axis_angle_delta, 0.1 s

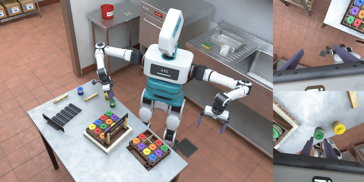R 267 -351 95, -9 24 -97, -94 -35 0, 42. L 432 378 249, 0 0 -100, -1 -100 0, 128. Base. Camera 1437 205 1406, -69 -22 -69, -33 94 4

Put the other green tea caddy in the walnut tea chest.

right position: 0.1 0.1 -1.3
left position: 0.0 0.0 0.0
